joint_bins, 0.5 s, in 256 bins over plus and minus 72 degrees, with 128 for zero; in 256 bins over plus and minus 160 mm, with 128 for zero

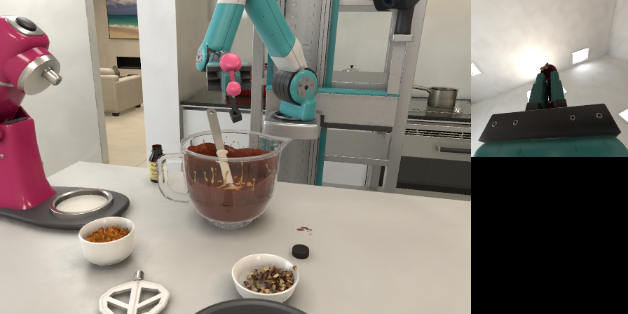R joints 50 26 142 -81 -18 -75, 637 -196 316, 94 34 -8, -34 94 2, 9. Torso joints 775. Camera 1377 -13 418, -92 -22 -32, -23 97 1

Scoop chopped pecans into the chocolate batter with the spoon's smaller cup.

125 128 128 128 128 121 0 128
